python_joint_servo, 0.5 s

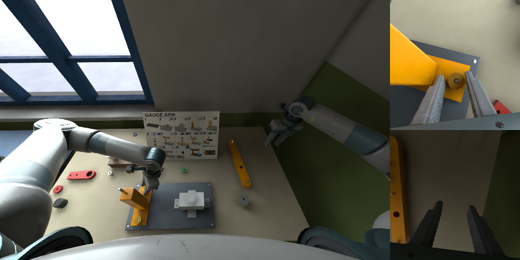R joints 47 62 -53 108 -109 93 38, 532 -422 141, 0 0 -100, 2 -100 0, 46. L joints 68 37 -114 128 66 -95 34, 326 253 38, -17 39 -91, 91 42 1, 37. Torso joints 822. Base. Head 0 50. Camera 132 -2 735, 64 0 -77, 0 -100 0
right.servo_j([0.824, 1.085, -0.926, 1.882, -1.894, 1.632, 0.658])
right.gripper.move(0.046)
left.servo_j([1.189, 0.646, -1.982, 2.242, 1.149, -1.664, 0.592])
left.gripper.move(0.037)
torso.move(0.822)
base.move(0.000, 0.000, 0.000)
head.move(0.001, 0.871)

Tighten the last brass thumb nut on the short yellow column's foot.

right.servo_j([0.823, 1.085, -0.926, 1.881, -1.894, 1.631, 0.658])
left.servo_j([1.072, 0.935, -1.727, 2.110, 1.441, -1.359, 1.289])
head.move(0.000, 0.871)
